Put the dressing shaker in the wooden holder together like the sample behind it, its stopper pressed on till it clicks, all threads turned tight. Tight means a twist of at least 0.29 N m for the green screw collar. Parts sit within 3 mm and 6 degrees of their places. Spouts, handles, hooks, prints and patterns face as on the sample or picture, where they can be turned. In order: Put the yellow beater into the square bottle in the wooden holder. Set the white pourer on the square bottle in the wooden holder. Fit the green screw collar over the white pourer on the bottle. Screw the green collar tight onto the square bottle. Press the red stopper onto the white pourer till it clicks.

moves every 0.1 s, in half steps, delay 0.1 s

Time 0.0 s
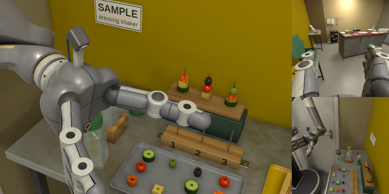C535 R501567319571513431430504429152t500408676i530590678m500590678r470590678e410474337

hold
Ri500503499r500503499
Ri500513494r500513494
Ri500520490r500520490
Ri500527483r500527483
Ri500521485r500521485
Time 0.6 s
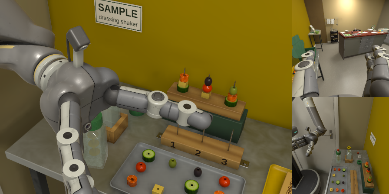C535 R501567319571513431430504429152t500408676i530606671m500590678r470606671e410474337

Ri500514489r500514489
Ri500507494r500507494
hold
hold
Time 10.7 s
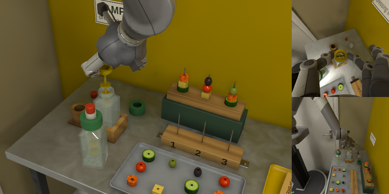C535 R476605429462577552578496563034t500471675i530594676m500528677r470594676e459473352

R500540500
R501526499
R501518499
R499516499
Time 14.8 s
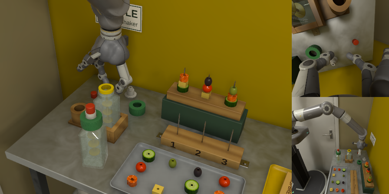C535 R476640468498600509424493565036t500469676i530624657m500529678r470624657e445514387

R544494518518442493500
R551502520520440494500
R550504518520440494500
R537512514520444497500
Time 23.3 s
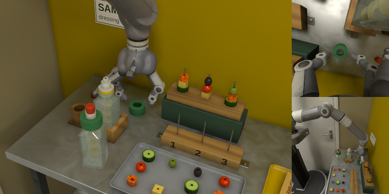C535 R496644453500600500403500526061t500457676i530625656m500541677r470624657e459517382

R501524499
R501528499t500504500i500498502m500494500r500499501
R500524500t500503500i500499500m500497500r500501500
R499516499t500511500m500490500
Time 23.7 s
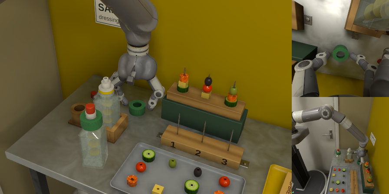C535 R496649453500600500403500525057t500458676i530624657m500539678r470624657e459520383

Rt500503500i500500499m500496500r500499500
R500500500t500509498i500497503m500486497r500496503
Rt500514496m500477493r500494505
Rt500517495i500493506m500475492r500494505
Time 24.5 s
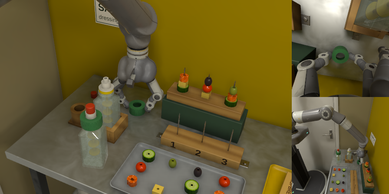C535 R496650453500600500403500525045t500465675i530614665m500533677r470610669e459521383

R500480500t500520494i500492505m500468489r500494504
R500460500i500492505r500494504
R497428497500498500500i500492504r500496502
R494404492499494501500i500492504
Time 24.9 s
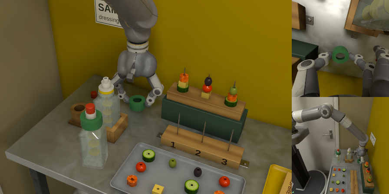C535 R496644453500600500403500525045t500465675i530604671m500533677r470604672e459518382

R487388484499484501500i500493504r500499500e480412475
R479386473499474499500r500497502
R463390461499460499500i500496502r500495502
R453398448499450501500
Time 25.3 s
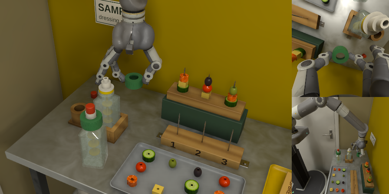C535 R492619449501600501400501510045t500465675i530596676m500533677r470602673e455498376

R453406445499446501500
R457420449497450500500r500496501
R466456463496464501500
R479492479497478503500
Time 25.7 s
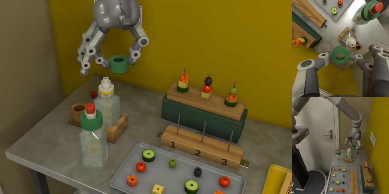C535 R482600438501600501404501472045t500465675i530594676m500533677r470596675e451477363

R491506492499488501500
R499502499
hold
R499500499
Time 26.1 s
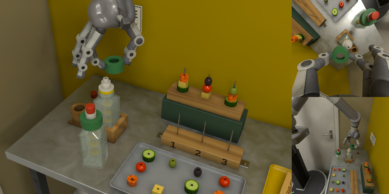C535 R481601436500600500406500465045t500465675i530594676m500533677r470594676e450475360

hold
hold
hold
R489502486
R479506473
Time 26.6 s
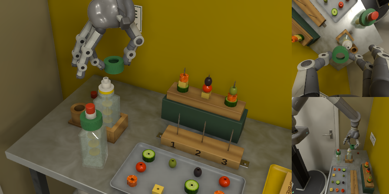C535 R481601436500600500406500465045t500465675i530594676m500533677r470594676e450475360

R477514472
R479522476
R487534487
R496540496
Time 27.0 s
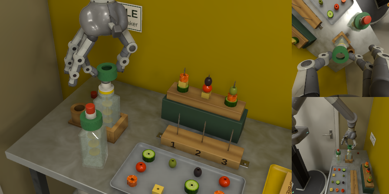C535 R476604430500600500406500465045t500465675i530594676m500533677r470594676e449472358

R501534499
R501522499
R500518500
R500516500
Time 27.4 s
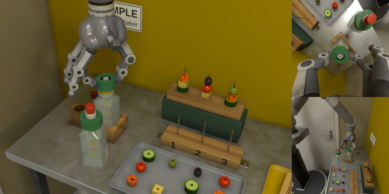C535 R475611430500600500406500465045t500465675i530594676m500533677r470594676e450475361

R500516500
R500516500
hold
hold
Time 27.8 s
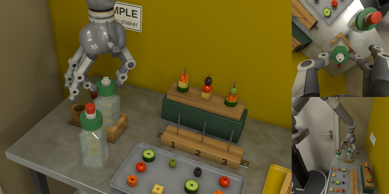C535 R475615430500600500406500465045t500465675i530594676m500533677r470594676e451477363

R500502500500520500500
R500502500500540500500t500518495m500472491
R500502500500560500500t500517495m500473491e472500511
R500502500500578500500t500516496m500474492
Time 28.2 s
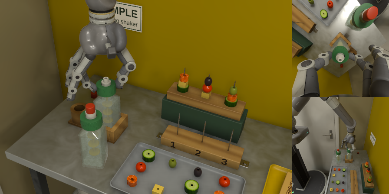C535 R475615430500600500402500479045t500465675i530594676m500533677r470594676e450477363

R499502501499592499500
R499502501499600499500
R500502500500602500500m500475492
R500502500500604500500t500515496
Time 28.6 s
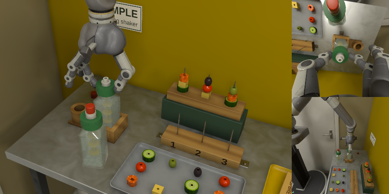C535 R475615430500600500411500545045t500465675i530594676m500533677r470594676e442477367

R500502500500604500500
R500502500500604500500e455508520
R500502500499604499500
R500502500499604499500
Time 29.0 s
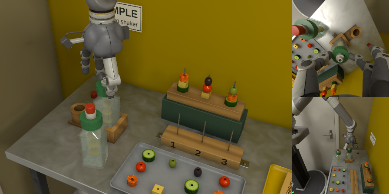C535 R475615430499600500470499595045t500464675i530594676m500533677r470594676e434478370

R500502500500602500500
R500502500500602500500
R500502500500604500500
R500502500500602500500
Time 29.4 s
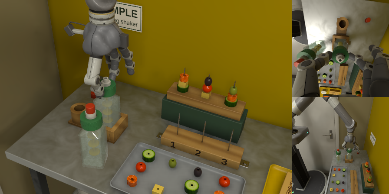C535 R475615430500600500547500588045t500464675i530594676m500533677r470594676e426481374

R500502500500602500500e453524521
R500502500500602500500
R500502500500602500500
R500502500500602500500
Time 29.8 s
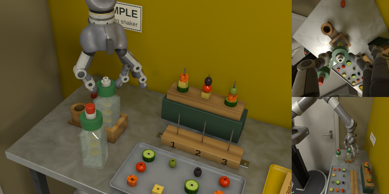C535 R475615430500600500596500527045t500464675i530594676m500533677r470594676e416486378

R500502500500602500500
R500502500500600500500
R500502500500590500500e463536517
R500502500500576500500t500512497m500481495
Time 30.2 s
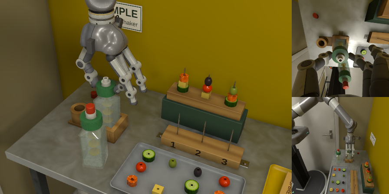C535 R475615430500600500587500451045t500464675i530594676m500533677r470594676e408492382

R500502500500556500500t500504499m500493499
R500502500500538500500t500499500m500501500
R500502500500520500500t500498500m500502500
Rt500497500m500503500
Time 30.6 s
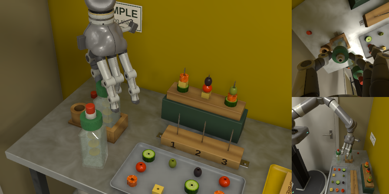C535 R475615430500600500556500417047t500463675i530594676m500534678r470594676e402497384

Rt500496500m500503500
Rt500496500i500502499m500503500r500502499
Ri500510495r500510495
R501500499500486500500i500517491m500502500r500516492
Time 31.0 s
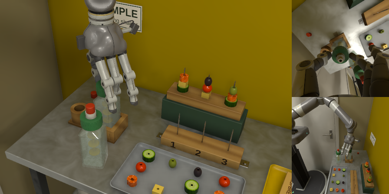C535 R475616430500600500554500416054t500460675i530594676m500538678r470595676e402498384

R501500499500466500500i500517490r500521488
R500498500500446500500i500516489r500518488
R500498500499426501500i500513490r500513490
R500500500499410501500i500510493e534474489
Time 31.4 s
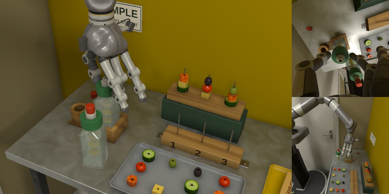C535 R475616430500600500573500431057t500458675i530613666m500539678r470616664e405495383

R501500501500402500500i500506495r500504496
R500500500501396501500i500503498r500502498
R500498500501394501500
R501498499500396500500i500504496r500501499
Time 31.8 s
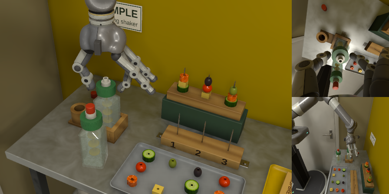C535 R475616430500600500600500499058t500458675i530622660m500539678r470623658e413488380

R500500500500396500500i500503497e535480484
R499500501500394500500
R500500500500396500500i500503497
R501498499500396500500
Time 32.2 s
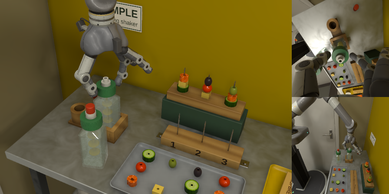C535 R475616430500600500568500573058t500458675i530622659m500539678r470624657e422483376

R501500499500396500500
R500500500500396500500
R500500500500394500500
R500498500500396500500e534492486
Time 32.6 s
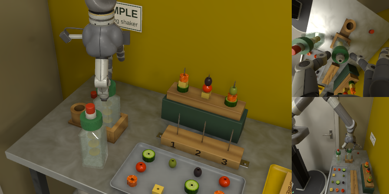C535 R475616430500600500493500600058t500458675i530622659m500539678r470624657e432479371

R499500499500396500500
R499502499500396500500
R501500499500396500500
R501498499500394500500
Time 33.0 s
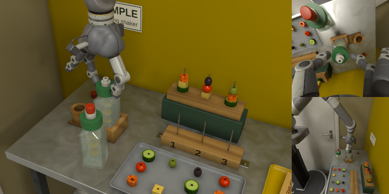C535 R475616430500600500422500563058t500458675i530622659m500539678r470624657e441478368

R500500500500396500500
R500500500500404500500e527502490
R500500500500416500500t500501500i500503498m500499500
R499500501500436500500t500503500i500502498m500496500r500500501
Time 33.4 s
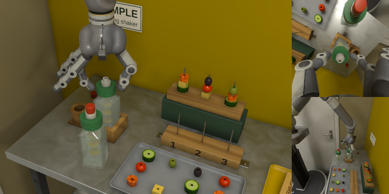C535 R475616430500600500401500488058t500458675i530622659m500539678r470624657e448477364

R500500500500456500500t500500501i500502498m500500501
R500500500500488500500t500504500m500496500
R500500500500526500500t500505500m500495500
R499500499500556500500
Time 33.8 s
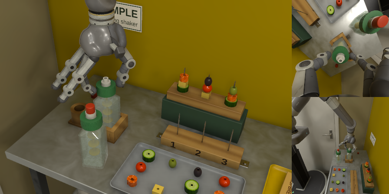C535 R475616430500600500410500456054t500460676i530624657m500538678r470625657e451478363

R500500500500574500500t500505500m500496500
R500500500500590500500t500506499i500498502m500490498r500499501
R500500500500600500500t500513497i500493506m500478494r500495504
R500500500500604500500t500519494m500469489r500492506e459504519
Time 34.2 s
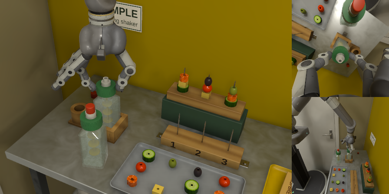C535 R475616430500600500400500510047t500464676i530624657m500534678r470624657e447477365

R500500500500606500500t500518495i500492506m500472491r500493506
R500500500500606500500i500492506m500473491r500492506
R501500499500604500500t500516496i500492506m500475492r500492506
R501500499500604500500i500492505m500476493r500492506
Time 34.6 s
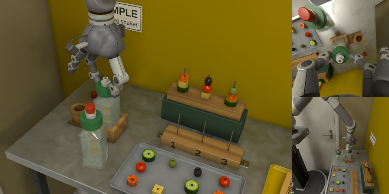C535 R475616430500600500439500579045t500465675i530615665m500533678r470616664e438478369

R500500500500606500500t500515496i500492505m500477493r500492505
R500500500500606500500i500492505m500478493e455512520
R500500500500604500500t500514497i500492505m500478494r500497502
R500500500500604500500r500496502
